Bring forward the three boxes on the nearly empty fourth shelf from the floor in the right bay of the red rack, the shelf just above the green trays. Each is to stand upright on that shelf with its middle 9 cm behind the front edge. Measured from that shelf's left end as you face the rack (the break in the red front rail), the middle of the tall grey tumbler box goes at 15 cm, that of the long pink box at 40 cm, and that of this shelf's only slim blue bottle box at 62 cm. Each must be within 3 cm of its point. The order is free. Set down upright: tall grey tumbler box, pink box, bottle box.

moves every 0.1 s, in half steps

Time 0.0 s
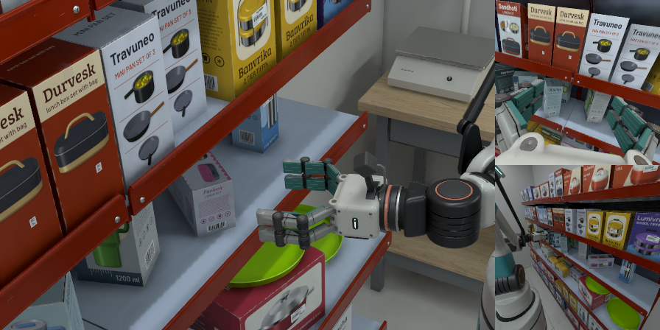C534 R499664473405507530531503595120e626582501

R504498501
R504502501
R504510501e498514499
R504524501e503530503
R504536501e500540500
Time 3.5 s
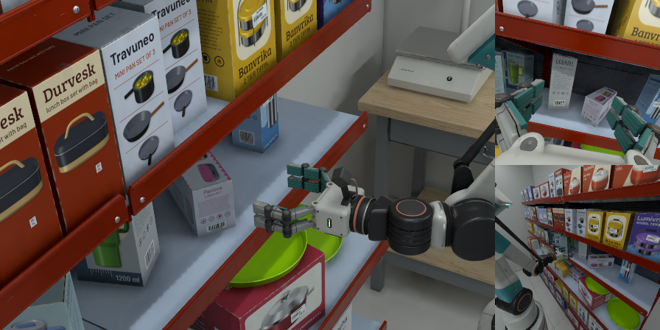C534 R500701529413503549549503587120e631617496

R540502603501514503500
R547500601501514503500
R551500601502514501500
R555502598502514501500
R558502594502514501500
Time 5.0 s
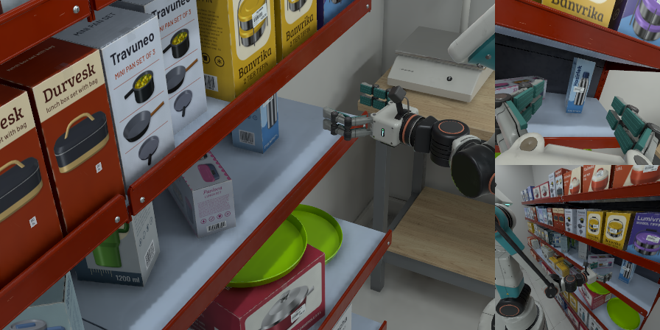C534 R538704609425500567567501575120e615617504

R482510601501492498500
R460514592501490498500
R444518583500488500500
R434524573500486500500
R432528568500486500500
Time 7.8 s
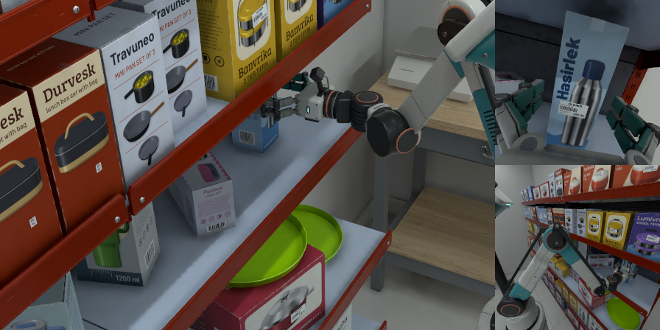C534 R497717652413500549549500587120e590637551

R474498510
R475496511
R478496510
R480496508
R486496504
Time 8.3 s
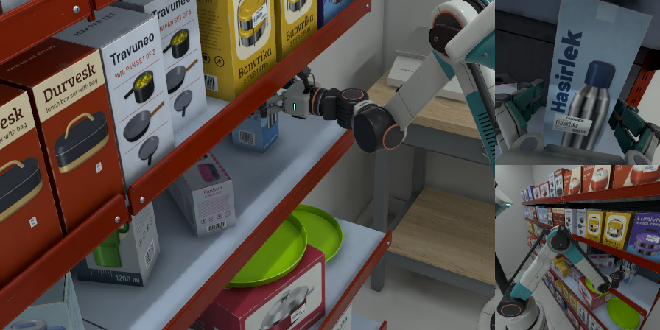C534 R490717656413500549549500587120e587639553

R493496502
R498496499
hold
R501498496500500500463
hold
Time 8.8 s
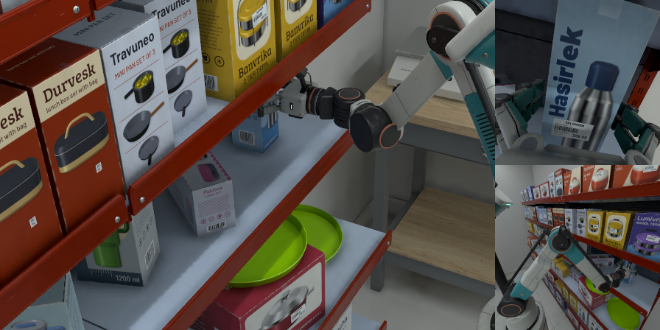C534 R489717656413500549549500587119e586640553

hold
hold
hold
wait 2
R501492496
R501488496
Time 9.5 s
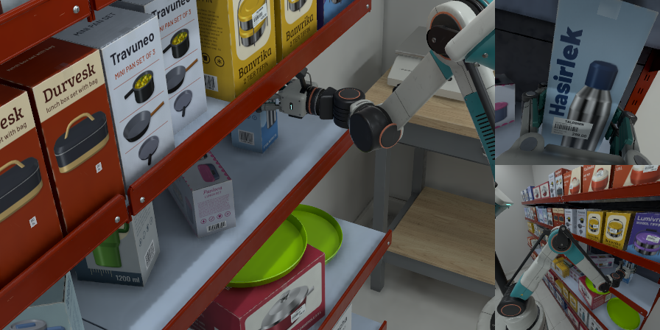C534 R489717656413500549549500587084e586639553

R501486496
R503486497
hold
hold
hold
R506494489
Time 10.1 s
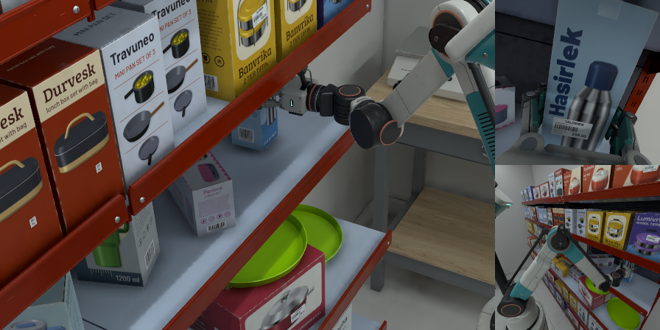C534 R489715656413500549549500587084e587639552

R511494480
R522494465
R532496454502502501500
R537496445502504501500
R538496441
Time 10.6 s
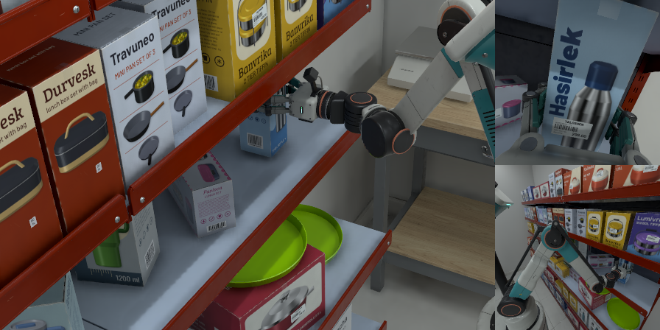C534 R496715647414500550550500586084e590634547

R537496443500502500500
R533496450
R526496458500502500500
R521498469
R513502479
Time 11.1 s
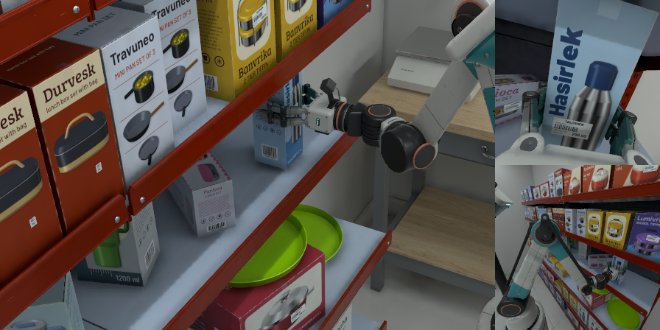C534 R504715635415500552552500585084e593630541

R508506488
R504506493
R503504497
hold
hold
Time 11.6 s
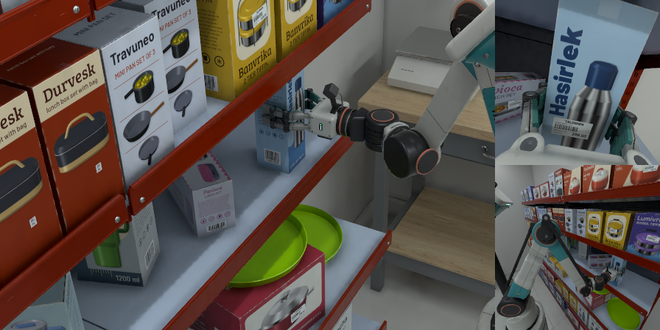C534 R505717633414500552552500586084e593631542

R503498497500500500536
hold
hold
hold
hold
hold
